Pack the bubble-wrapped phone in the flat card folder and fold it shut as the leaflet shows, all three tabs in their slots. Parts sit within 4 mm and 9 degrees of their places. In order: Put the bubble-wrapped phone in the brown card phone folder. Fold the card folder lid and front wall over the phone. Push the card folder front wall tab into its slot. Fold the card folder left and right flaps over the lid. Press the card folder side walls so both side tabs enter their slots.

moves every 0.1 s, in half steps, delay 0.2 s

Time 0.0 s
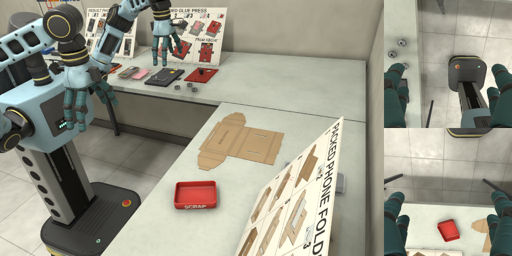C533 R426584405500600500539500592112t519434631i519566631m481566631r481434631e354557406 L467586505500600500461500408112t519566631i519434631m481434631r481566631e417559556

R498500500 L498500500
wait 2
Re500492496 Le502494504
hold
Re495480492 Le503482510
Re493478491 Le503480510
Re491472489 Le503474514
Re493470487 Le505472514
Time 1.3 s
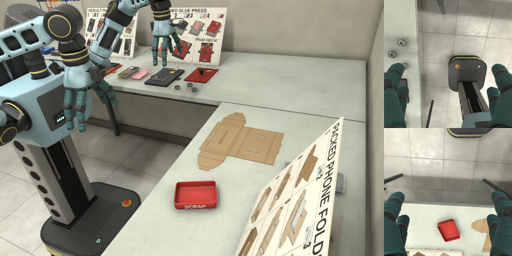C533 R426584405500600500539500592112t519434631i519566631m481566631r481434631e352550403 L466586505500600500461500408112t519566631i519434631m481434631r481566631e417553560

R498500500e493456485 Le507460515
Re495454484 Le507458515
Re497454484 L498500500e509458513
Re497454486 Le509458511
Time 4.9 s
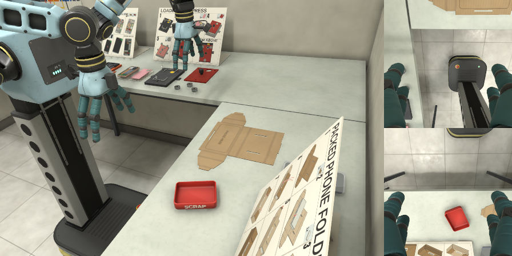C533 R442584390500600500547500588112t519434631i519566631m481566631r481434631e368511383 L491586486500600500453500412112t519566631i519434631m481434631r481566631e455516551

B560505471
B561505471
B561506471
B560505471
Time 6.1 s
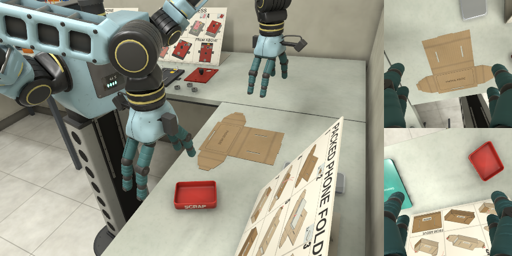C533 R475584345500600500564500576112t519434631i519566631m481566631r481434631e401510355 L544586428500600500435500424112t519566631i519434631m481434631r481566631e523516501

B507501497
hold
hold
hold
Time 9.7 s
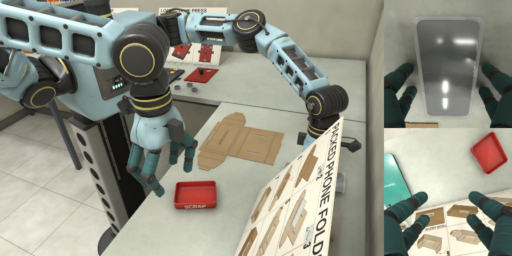C533 R477584343500600500565500576048t519469631i519532631m481532631r481468631e403510353 L565639390500600500456500410085t519550631i519448632m481448632r481552632e533558456

Rt500504500i500496500m500496500r500504500 Li500504500m500504500r500496500
Rt500504500i500496500m500496500r500504500 Lt500493500i500508500m500508500r500492500
Rt500511497i500484496m500484496r500516496 Lt500478498i500528497m500528497r500472497
Rt500501500i500499500m500499500r500501500 Lt500467494i500546489m500546489r500453489
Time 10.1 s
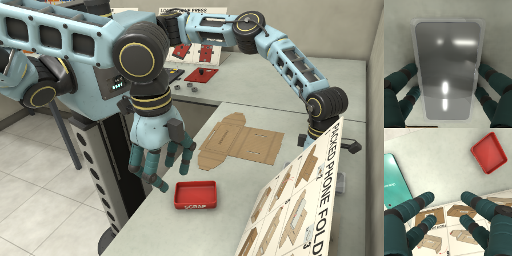C533 R477584343500600500565500576034t519475631i519525631m481525631r481475631e403510353 L565639390500600500456500410076t519546631i519453631m481453631r481546631e533558456

Lt500464492i500553485m500553485r500449485
R498498502i500507502m500507502r500493502 Li500552485m500552485
Lt500468494i500549487m500549487r500453487
Lt500469494i500547488m500547488r500456488
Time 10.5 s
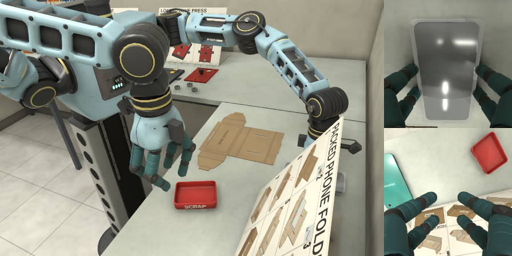C533 R477584343500600500565500576029t519477631i519523630m481523630r481477630e403510353 L565639390500600500456500410073t519543630i519454631m481454631r481543631e533558456

Lt500471495i500545490m500545490r500458490
Li500544490m500544490r500459490
Lt500472496i500543491m500543491
hold
Rt500504500i500495500m500495500r500505500 L496480504r500460491
L494450504
Rt500504500i500495500m500495500r500505500 L483416513
Rt500504500i500495500m500495500r500505500 L464394527e514418547
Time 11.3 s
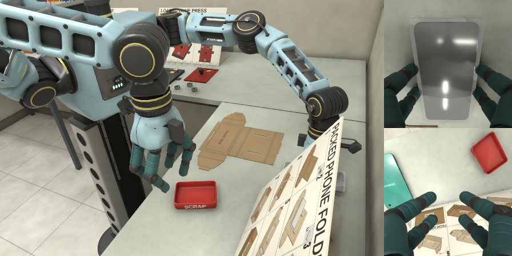C533 R477584343500600500565500576025t519479631i519521631m481521631r481479631e403510353 L565637391500600500456500410073t519543630i519454631m481454631r481544631e533557456

Rt500504500i500495500m500495500r500505500 L447404540
Rt500504500i500495500m500495500r500505500 L438434547500500502500
Rt500504500i500495500m500495500r500505500 L447466540
Rt500504500i500495500m500495500r500505500 L466486525
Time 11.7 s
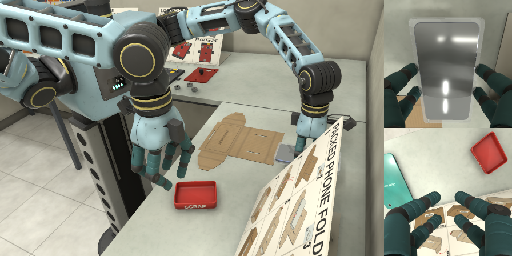C533 R477584343500600500565500576015t519484631i519515631m481515631r481485631e403510353 L558621396501600499456500410073t519543630i519454631m481454631r481544631e536543466

Rt500504500
Rt500503499i500495498m500495498r500505498
Rt500511495i500482492m500482492r500517492
Rt500503499i500494498m500494498r500506498 L498498502
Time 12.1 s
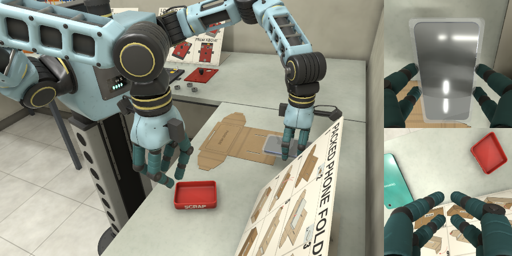C533 R477584343500600500565500576005t519489631i519510631m481510631r481490631e403510353 L554620399500600500456500410073t519543630i519454631m481454631r481544631e537541470

Rt500508497i500488494m500487494r500513494 B499501501
Rt500502500i500496499m500495498r500506498 B492506507
Rt500498501i500503501m500501501r500499501 B480514517
Rt500497502i500506503m500505502r500495502 B467522528
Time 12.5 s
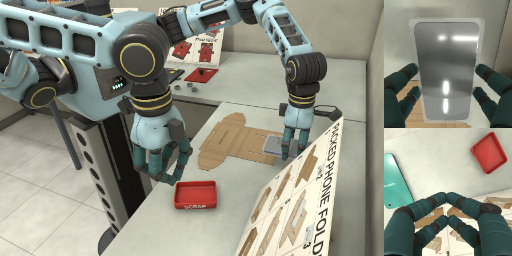C533 R478584343500600500565500576000t519492629i519504629m481506629r481494629e403510354 L554620400500600500457500410073t519543630i519454631m481454631r481544631e536541472

Ri500505502 B460527534
B460527534
Rm500501500r500499500 B469521527
Rt500501500 B483511515
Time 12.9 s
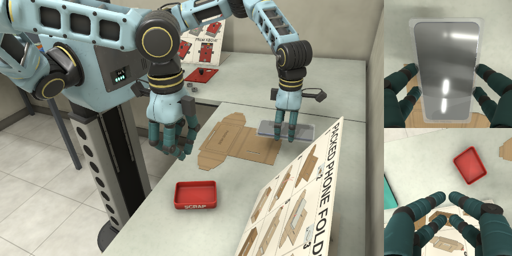C533 R482583368500600500558500581004t519489631i519509631m481510631r481490631e407510370 L554620430500600499465500406073t519543630i519454631m481454631r481544631e530540499

hold
hold
hold
hold
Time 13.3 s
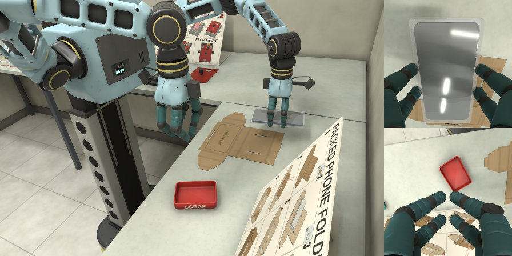C533 R483585372500600500556500583003t519490631i519510631m481510631r481490631e409511374 L553620437500600500467500406073t519543630i519454631m481454631r481544631e527541505

hold
hold
hold
hold
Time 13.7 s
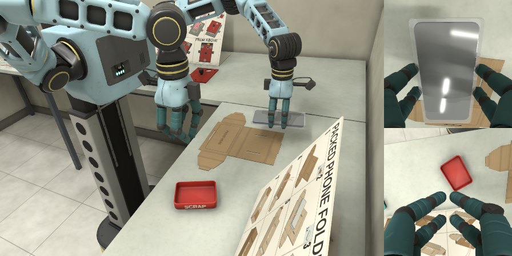C533 R483584373500600500556500583003t519490631i519510631m481510631r481490631e408510375 L553620438500600500467500406073t519543630i519454631m481454631r481544631e527541506

hold
hold
hold
hold
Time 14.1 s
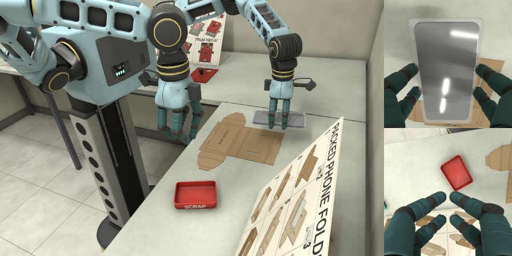C533 R483584373500600500556500583003t519490631i519510631m481510631r481490631e408510375 L553620437500600500467500406073t519543630i519454631m481454631r481544631e527541506

R494516521500498500500e503512488 L478498506500480500500
R489534539500496500500e502526476 L459498509500460500500e503500518
R483554564500494500500e503540464 L433498515500438500500
R480562576500494500500e509548461 L421496518500426500500
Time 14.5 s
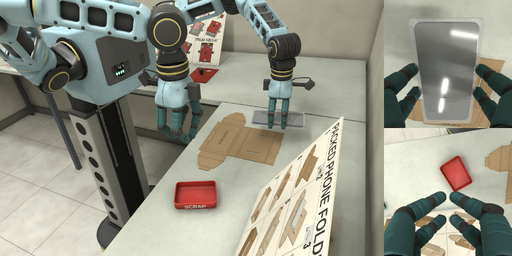C533 R483586375500600500555500583003t519490631i519510631m481510631r481490631e408512373 L551620438500600500476500403073t519543630i519454631m481454631r481544631e527540507

R481568584500492500500e517554461 L413496519500418500500
R481570586502492498500e524550468 L411498521500414502500e495480518
R481572586502492498500e531534484 L411498521500414502500e498490520
R479572586502492498500 L411498521500414502500
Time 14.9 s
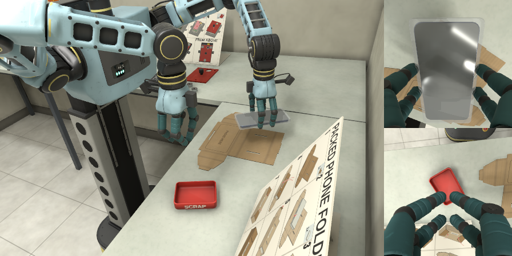C533 R480598388499600499552501586003t519490631i519510631m481510631r481490631e410520367 L537620441501600500521500402073t519543630i519454631m481454631r481544631e527536512

R479572586500492500500 L411498519500414502500
R479570586502492500500 L411502521500414502500
R479572586502492500500 L411522519502416502500
R481570584502492500500 L417544519502422502500e503508482
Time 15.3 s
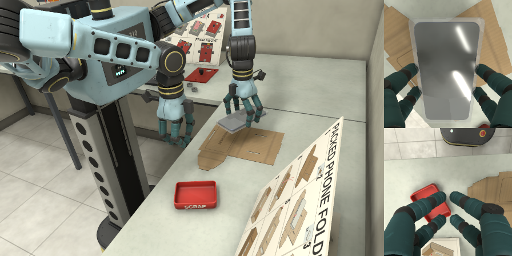C533 R477610403500600499548501588003t519490631i519510631m481510631r481490631e418522368 L523620444500600499566499425073t519543630i519454631m481454631r481544631e526533514

R482562572502494500500 L439562513502444502500e508526475
R486548557502494500500 L463564509500466502500e510534477
R491528535 L484546505e507526483
Le503516492
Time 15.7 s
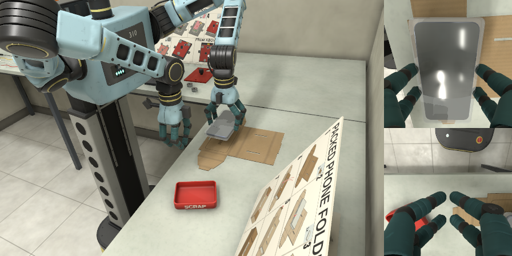C533 R474621415500600500544501590003t519490631i519510631m481510631r481490631e428523373 L511629447500600500589500454073t519543630i519454631m481454631r481544631e526535511

hold
hold
L498498500
R498500500
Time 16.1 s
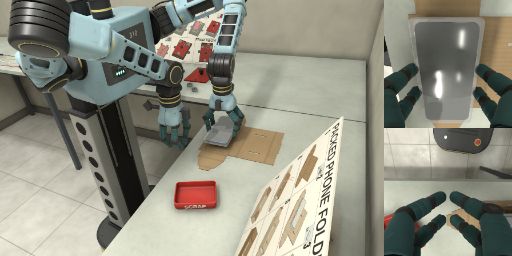C533 R474622418500600500543500590003t519490631i519510631m481510631r481490631e430523373 L511632447500600500590500456073t519543630i519454631m481454631r481544631e527537510

hold
hold
R498500500 L498498500
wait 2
L498512500
R498500500 L498524500e508526495
L498530500e510534495
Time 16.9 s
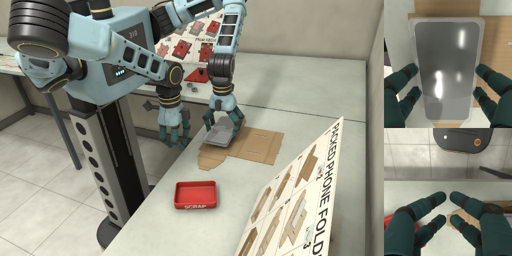C533 R474623417500600500543500590003t519490631i519510631m481510631r481490631e430523373 L511632447500600500590500456073t519543630i519454631m481454631r481544631e527537510

L498528500e510534497
L498520500e506522498
L498512500e504514500
hold
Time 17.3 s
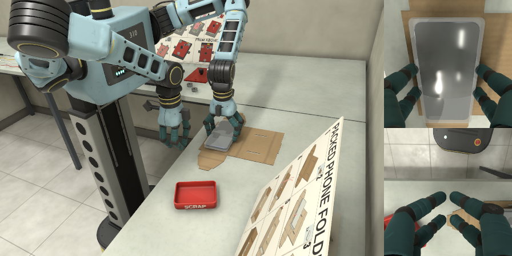C533 R474623417500600500543500590003t519490631i519510631m481510631r481490631e430523373 L511638446499600500590501456073t519543630i519454631m481454631r481544631e528542509

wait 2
L498500502t500486499i500523498m500523498r500479498
Lt500501500i500501500m500501500r500501500
Lt500502500i500498500m500498500r500502500
Lt500504500i500496500m500496500r500504500
Lt500510500i500491500m500491500r500509500
Lt500510500i500491500m500491500r500509500
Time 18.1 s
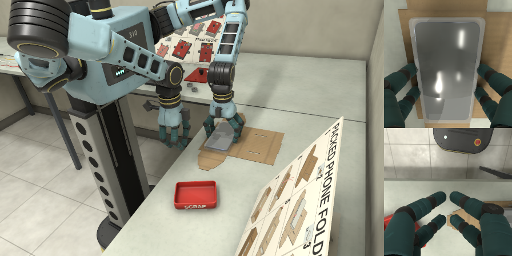C533 R474623417500600500543500590003t519490631i519510631m481510631r481490631e430523373 L511639447500600500590500456078t519546630i519452631m481452631r481546631e529543509

L498500500t500505500i500497500m500496500r500505500
hold
Lt500499501m500501500
Lm500501500
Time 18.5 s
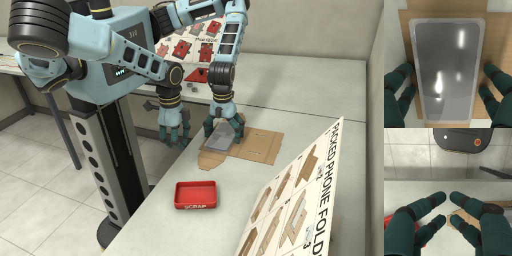C533 R474623417500600500543500590003t519490631i519510631m481510631r481490631e430523373 L511639447500600500590500456093t519555631i519446631m481445631r481554631e529543509

L498494500
L498484500
L498468500
L500450502
L498450502
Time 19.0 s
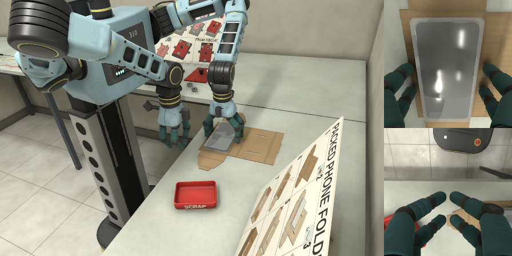C533 R474623417500600500543500590003t519490631i519510631m481510631r481490631e430523373 L511637446500600500590500456092t519554631i519446631m481446631r481554631e528542510

L498466502
hold
hold
hold
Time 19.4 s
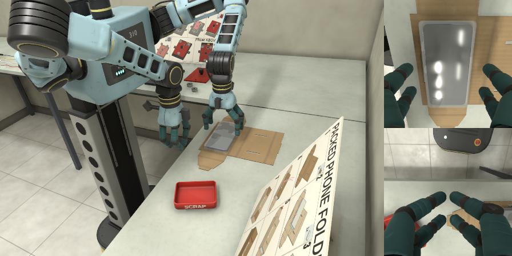C533 R474623417500600500543500590003t519490631i519510631m481510631r481490631e430523373 L511630447500600500590500456092t519554631i519446631m481446631r481554631e528539512

hold
R503500510 L506498498500510500500t500496500i500505500m500505500r500496500
R506502520 L515498493500520500500
R512502529 L527498488500530500500t500496500i500505500m500505500r500496500
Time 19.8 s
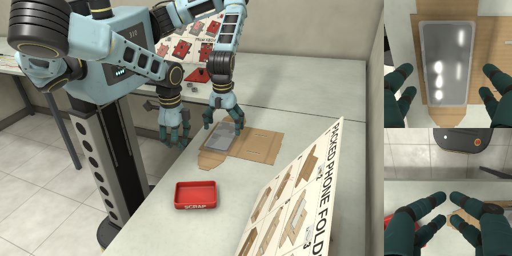C533 R474623417500600500543500590003t519490631i519510631m481510631r481490631e430523373 L511630447500600500589500455090t519553631i519447631m481447631r481553631e528539512

R515504535 L533498483500536500500t500496500i500505500m500505500r500496500
R515504539 L535498483498540500500t500496500i500505500m500505500r500496500
R515506541500500502500 L535496483498542500500t500496500i500505500m500505500r500496500
R515504541 L535498483498542500500t500496500i500505500m500505500r500496500
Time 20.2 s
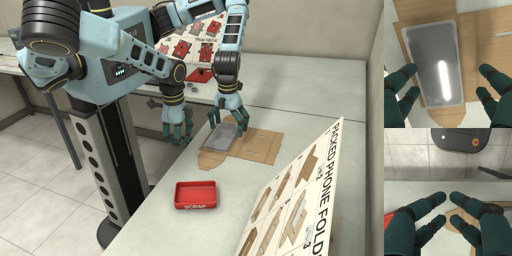C533 R476623423500600500543500590003t519490631i519510631m481510631r481490631e435524377 L516630444499600500579501438079t519548631i519453631m481453631r481548631e528541511

R517504541 L535498483498542500500t500496500i500505500m500505500r500495500
R515504539502502500500e528504530 L535498483498542500500t500496500i500505500m500505500
R515504539e529500536 L535496483500542500500t500496500i500505500m500505500r500495500
R515504539502500500500e527494540 L535496483500542500500t500496500i500505500m500505500r500495500
